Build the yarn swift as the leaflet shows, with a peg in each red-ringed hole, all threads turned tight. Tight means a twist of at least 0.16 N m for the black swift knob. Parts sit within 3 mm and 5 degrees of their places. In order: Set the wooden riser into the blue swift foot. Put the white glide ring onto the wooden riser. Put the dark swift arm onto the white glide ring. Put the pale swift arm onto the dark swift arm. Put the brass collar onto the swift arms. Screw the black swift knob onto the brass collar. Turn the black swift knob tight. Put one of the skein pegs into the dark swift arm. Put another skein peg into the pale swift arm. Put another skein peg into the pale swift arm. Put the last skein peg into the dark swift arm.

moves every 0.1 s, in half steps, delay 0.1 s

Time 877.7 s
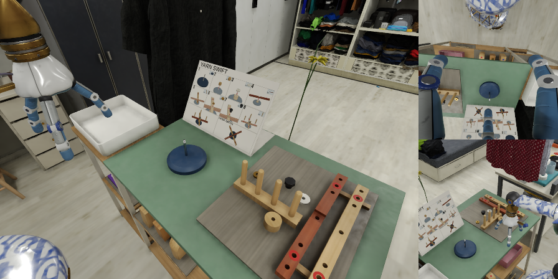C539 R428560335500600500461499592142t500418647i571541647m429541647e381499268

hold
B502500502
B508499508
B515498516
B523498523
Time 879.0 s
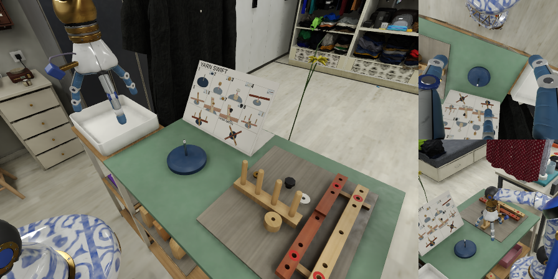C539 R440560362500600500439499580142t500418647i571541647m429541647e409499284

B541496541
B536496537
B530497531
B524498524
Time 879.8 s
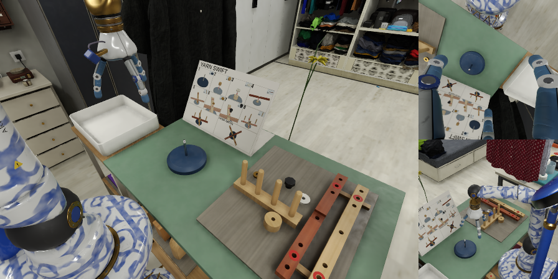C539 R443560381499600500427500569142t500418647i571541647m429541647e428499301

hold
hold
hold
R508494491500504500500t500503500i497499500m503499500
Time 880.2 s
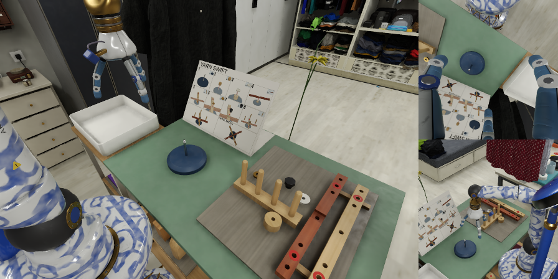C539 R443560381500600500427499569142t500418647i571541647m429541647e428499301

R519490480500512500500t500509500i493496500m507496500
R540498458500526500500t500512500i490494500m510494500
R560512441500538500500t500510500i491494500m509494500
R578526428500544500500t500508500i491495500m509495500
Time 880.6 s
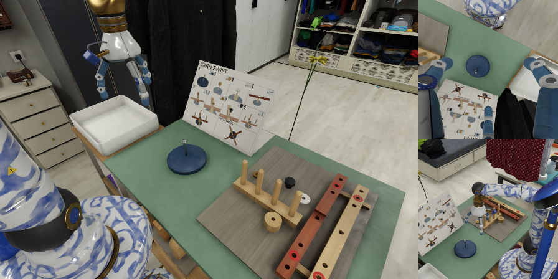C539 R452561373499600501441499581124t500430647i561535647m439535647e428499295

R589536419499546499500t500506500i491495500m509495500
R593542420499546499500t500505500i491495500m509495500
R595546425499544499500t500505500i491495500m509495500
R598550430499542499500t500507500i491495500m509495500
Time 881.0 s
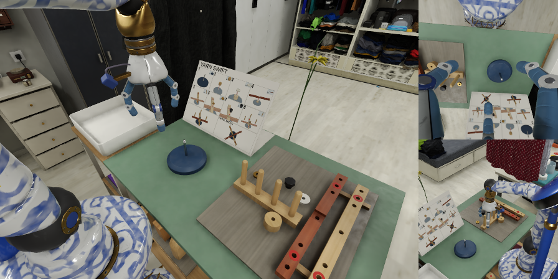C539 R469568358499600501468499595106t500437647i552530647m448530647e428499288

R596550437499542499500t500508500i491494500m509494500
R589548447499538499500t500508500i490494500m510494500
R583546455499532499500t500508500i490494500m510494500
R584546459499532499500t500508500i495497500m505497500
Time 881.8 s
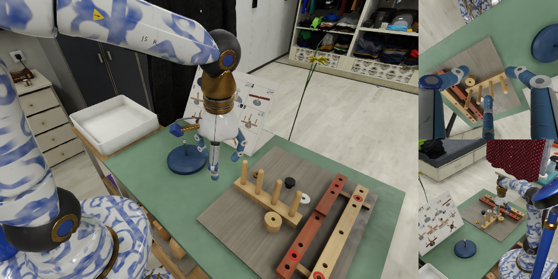C539 R511592336498600501526500596066t500456647i535520647m465520647e439501312

R610570470499542496500t500504500i499500500m501500500e584546597
R606574474500542497500t500507499i494497499m506497499
R599578478500542497500t500500501i507504502m493504502
R580580483500538497500
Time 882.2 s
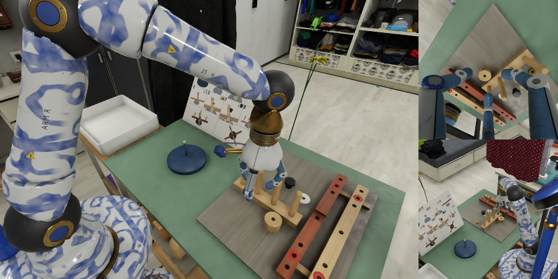C539 R533608330498600500555501583053t500462646i529517646m471517646e459513329

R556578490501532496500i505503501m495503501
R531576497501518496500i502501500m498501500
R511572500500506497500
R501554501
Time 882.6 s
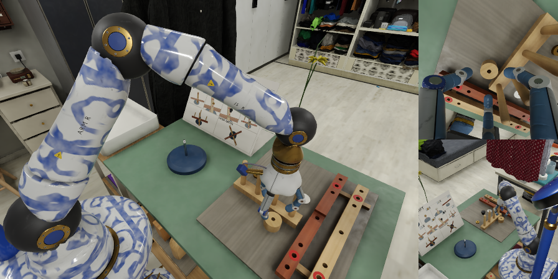C539 R541624328499600500567501574062t500461647i533519647m466519647e471522334

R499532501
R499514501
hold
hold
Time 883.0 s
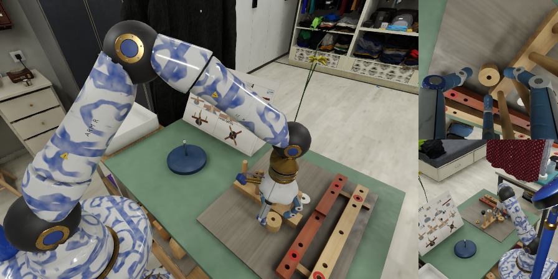C539 R541629328500600500567500574062t500461647i534519647m466519647e472524335

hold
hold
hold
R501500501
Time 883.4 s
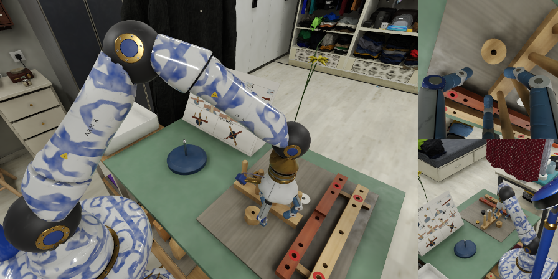C539 R541629328500600500567500574062t500461647i534519647m466519647e472524335

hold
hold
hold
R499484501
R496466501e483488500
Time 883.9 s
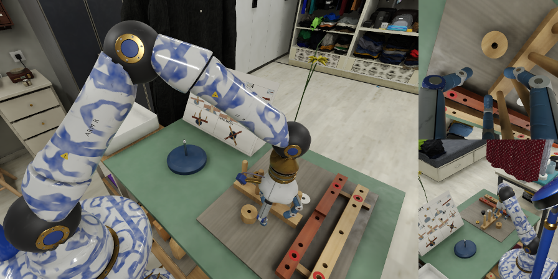C539 R541628328500600500567500574062t500461647i534519647m466519647e471523335

R487450504e473478499
R480446509e466472495
R476460510500502500500
R473480510
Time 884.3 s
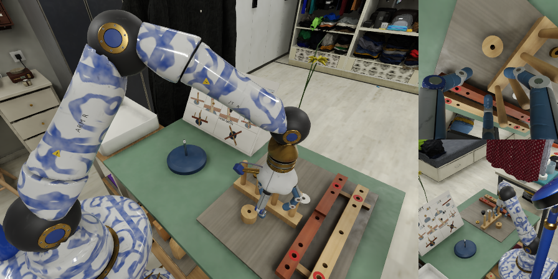C539 R538618330500600500567500574062t500461647i534519647m466519647e465518334

R476494510
R479502510
R475516512
R471528513
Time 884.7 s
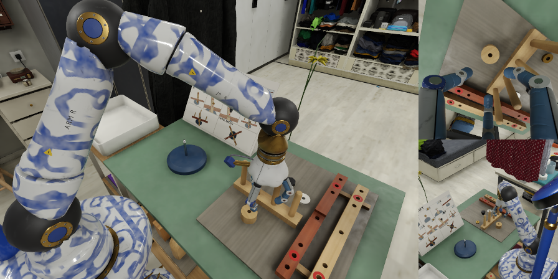C539 R533617332500600500568500574062t500461647i534519647m466519647e461516334

R473542510
R480552509
R489544506500502500500
R493530502
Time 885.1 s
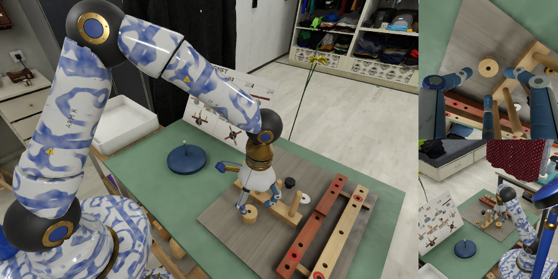C539 R528626334500600500568500574062t500461647i534519647m466519647e461517336

R499514499
hold
R500500500
hold
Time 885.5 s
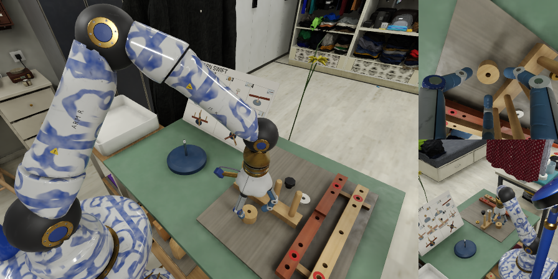C539 R527630334500600500568500573062t500461647i534519647m466519647e462518336

R500502500
R500510500
R500518500501500499500
R499530499
R499538499
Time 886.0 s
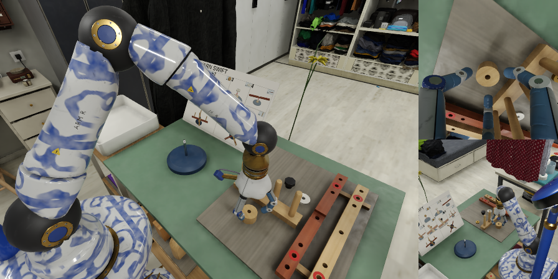C539 R527633334501600500568499573062t500461647i534519647m466519647e463519337

R500532500
R500520500
hold
hold
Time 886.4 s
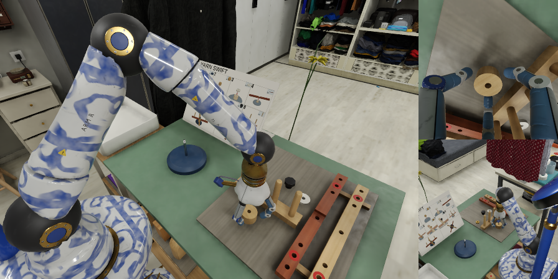C539 R527639334501600500568499573062t500461647i534519647m466519647e466522338

hold
R500500500t500505500i495497500m505497500
hold
Rt500506500
Rt500506500i495497500m505497500
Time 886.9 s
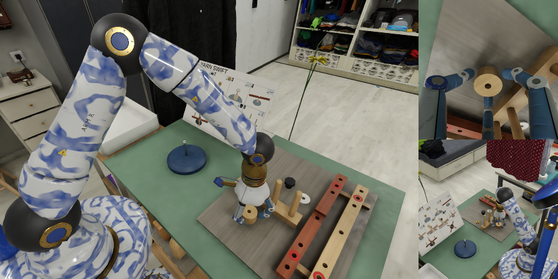C539 R527639334501600500568499573052t500466647i529517647m471517647e466522338

Rt500506500i495497500m505497500
Rt500506500
Rt500501500i498499500m501500500
Rt500505498i493496497m507496497
Rt500510496i487492495m513492495
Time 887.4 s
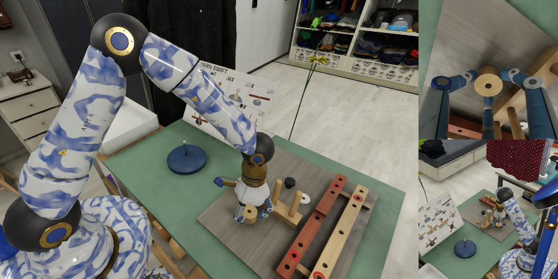C539 R527639334501600500568499573045t500470647i526515647m473516647e466522338

Rt500514494i482490492m518489492
Rm517490493
Rt500513495
hold
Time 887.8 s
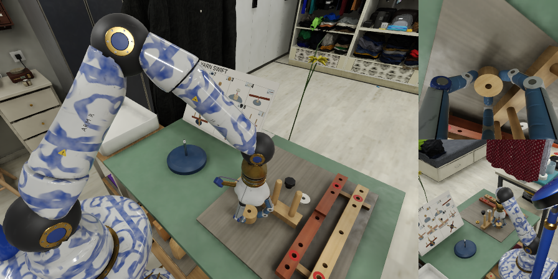C539 R527639334501600500568499573041t500472646i525515646m475515646e466522338

hold
R500484500e490498504
R497468503500498500500
R478458512500492500500
R455452524500486500500
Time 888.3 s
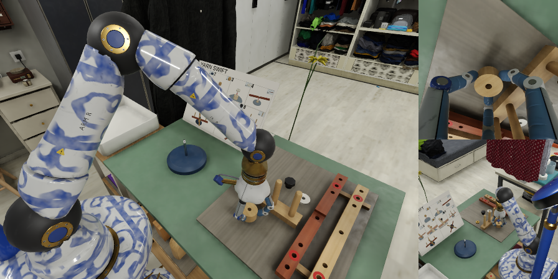C539 R527636335501600501568499573041t500472646i525515646m475515646e464520338

R427444544500480500500
R409442560499476501500
R405444567499474501500
R412450571499474501500
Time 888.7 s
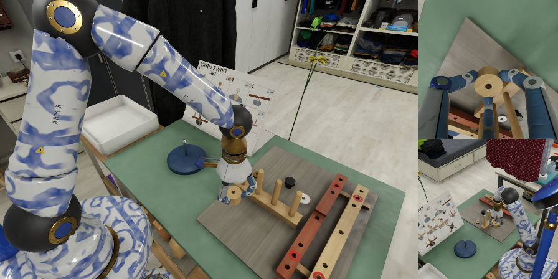C539 R513624343501600501557499582041t500472646i525515646m475515646e449511333

R429458565499478501500
R443466559499484501500
R452470556500486503500e470494494
R454470559500484503500
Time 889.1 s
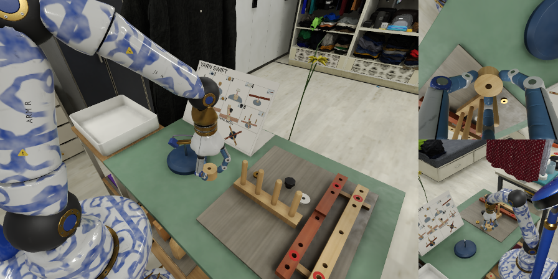C539 R495614359501600500542499591041t500472646i525515646m475515646e435505326

R452466576500480503500
R448462592500478503500
R448462606500476500500
R453466610500474500500
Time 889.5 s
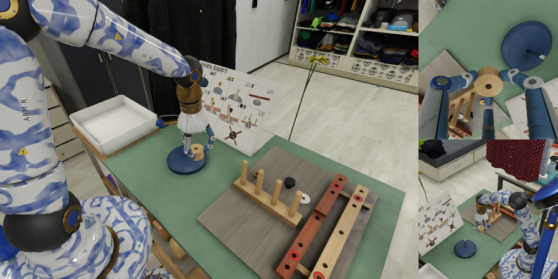C539 R485606376500600500528500596041t500472646i525515646m475515646e431505329

R464474598501474501500
R475482578501478501500
R485494553501484501500
R492502531501490501500
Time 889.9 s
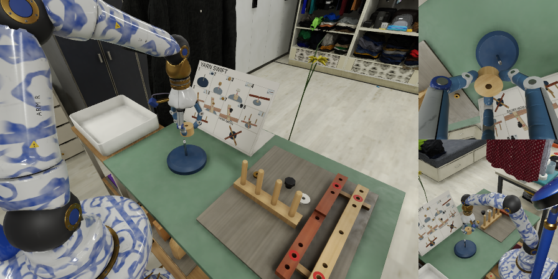C539 R477601396500600499511501599041t500472646i525515646m475515646e430509337

R496504513501494501500
hold
hold
hold
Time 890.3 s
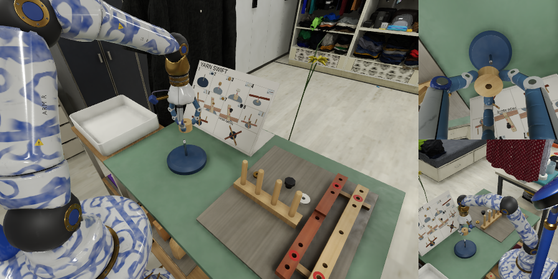C539 R476602398499600500507500600041t500472646i525515646m475515646e430510338

hold
R497510500
R493522502501500499500
R489536503
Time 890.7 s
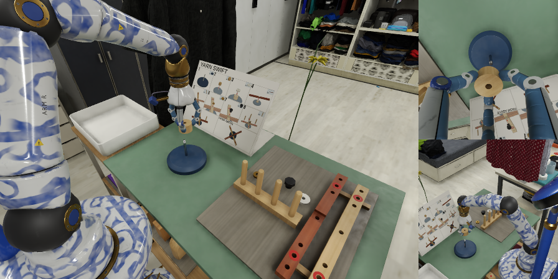C539 R476603398500600500507500600041t500472646i525515646m475515646e430510339

R486544500503500500500t500512496i483491493m516489493e492508514
R490540502
R493534502
R497528500
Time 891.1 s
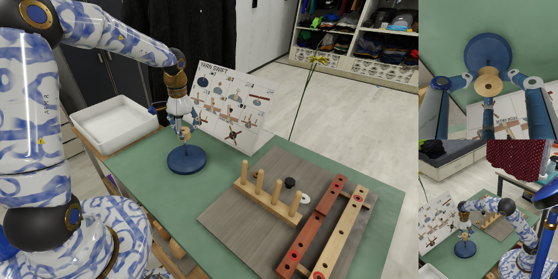C539 R474612399500600501507499600041t500472646i525515646m475515646e429511341

R499524499
R500526500
R500532500
R500542500
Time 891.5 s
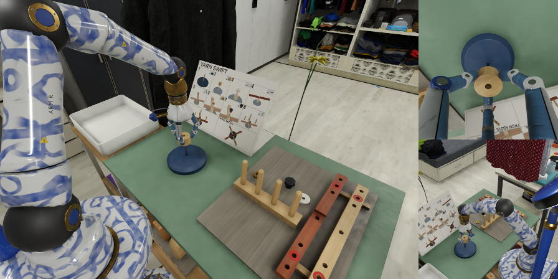C539 R474619399500600501507499600041t500472646i525515646m475514646e429514345

R500552500
R500556500
R500552500
R500538500
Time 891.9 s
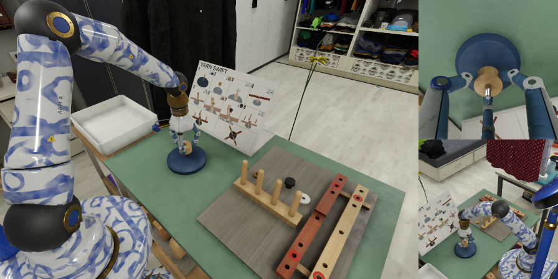C539 R474630399500600501507499600041t500472646i525514646m475514646e431517349

R501524499
R500510500
hold
hold
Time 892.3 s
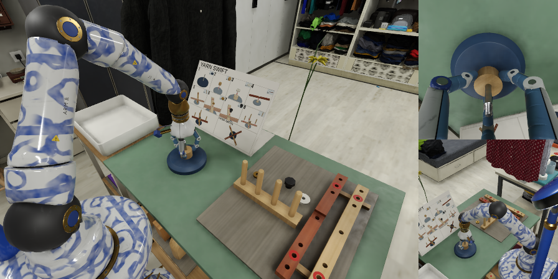C539 R474634399500600501507499600041t500472646i524514646m475514646e432519352

hold
Rt500510497i487492495m514492495
Rt500493504i501500502m500500502
Rt500471505i523513505m480512505
Rt500461504i540524502m465521504
Rt500460498i541524498m460523499
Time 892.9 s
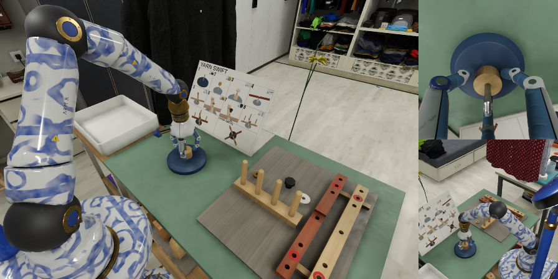C539 R474634399500600501507499600085t500447652i543525652m458524652e432519351

Rt500473495i528516495m472517495
Rt500484496m485509495
Rt500493498m493504497
Rt500496499
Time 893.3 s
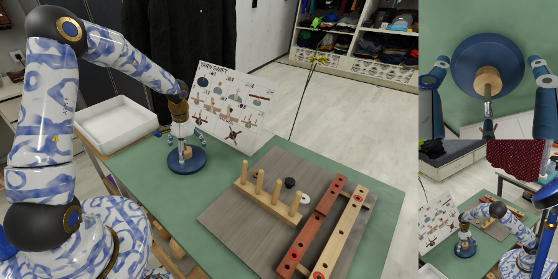C539 R474634399500600501507499600142t500419647i571541647m430540647e432519351

Rt500498499
R500492500t500506500i495497500m504498500
R500478500t500513500i490495500m509495500
R501456499i490495500m510494500
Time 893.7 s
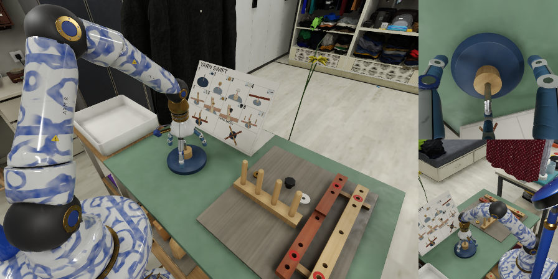C539 R473632399500600502507498600136t500424647i566538647m434538647e432518350

R501432499t500509499i491495499m509495499
R501422499t500506499i491495499m509495499e485474466
R503426500t500505500i491494500m509495500
R523444502500512500500t500505500i490494500m510494500
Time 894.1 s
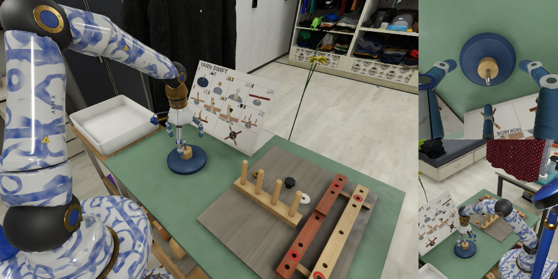C539 R474619399500600502507498600114t500434647i555532647m444532646e430514345

R551466505499528501500t500507500i490494500m511494500
R581486505499544501500t500508500i490494500m510494500
R609500505500558500500t500508500i490494500m510494500
R623508502500564500500t500508500i490494495m510494495
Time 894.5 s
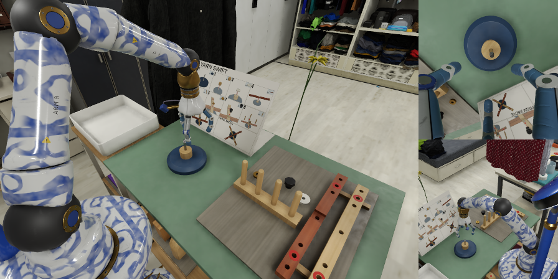C539 R487612400500600501531499595090t500442647i544525647m456525647e433515346

R629512496500564500500t500508500i490494492m510494492
R619514489500556500500t500509500
R601516481501548499500t500510498i496498494m504497494e556546526
R584514479501542499500t500512493i496498495m504498495
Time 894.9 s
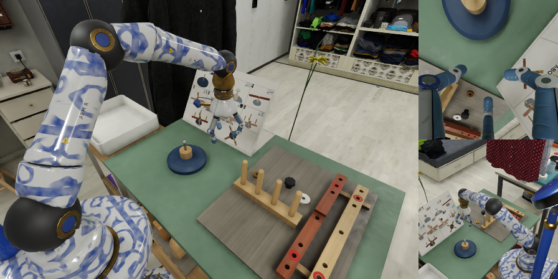C539 R515615398499600501572500569064t500454646i532518639m468518639e449528357

R570512479501536499500t500512489
R560512478501530499500t500508495i498499499m502499499
R550512476501528499500t500503501i493496497m507496497
R546510475500526500500t500499501i500500499m500500499
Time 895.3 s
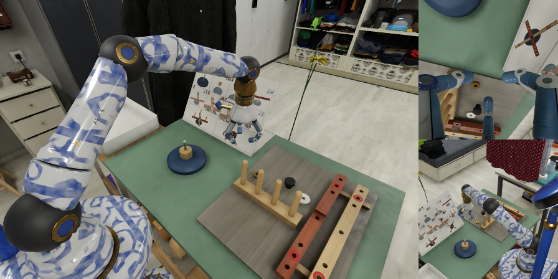C539 R529618393500600501587500550050t500466639i528516635m472516635e458535358

R546510475500524500500t500501496i501501500m499501500
R546512472500524497500t500501495i503502500
R547512468500528497500m498501500
R553514459500532500500i501500500
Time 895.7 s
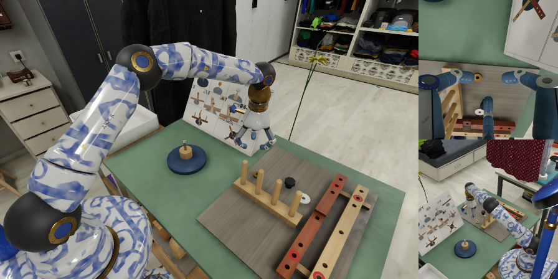C539 R538620388500600500594500535051t500466636i528517634m472517635e464538357

R561518448500538500500t500500499
R568524432500546500500e546532486
R573526418501554499500e553536482
R575530408501558499500
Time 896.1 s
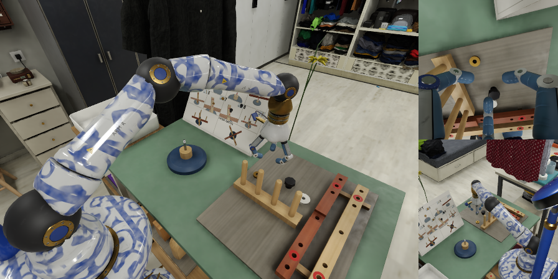C539 R551624375499600500600501504051t500466634i529517634m471517634e473544355

R570532404500558500500
R558532414499554499500
R544530431499548499500
R529522453500536497500
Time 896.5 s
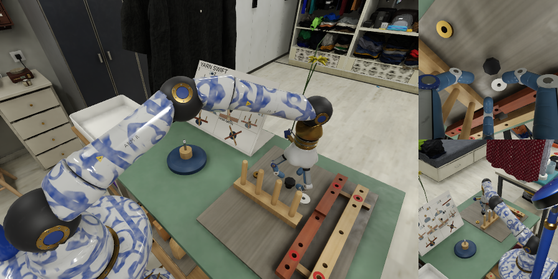C539 R566632355499600500591501458051t500466634i529517634m471517634e487553346

R516518471500524497500
R507512487500512500500
R503506494500504500500
hold
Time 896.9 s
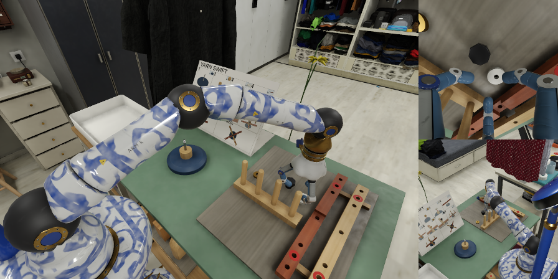C539 R569635350500600500585500448051t500466634i529517634m471517634e490555344

hold
hold
hold
R507508498500502500500t500502500i498499500m502499500
R514520497500504500500t500504499i495497498m505497498
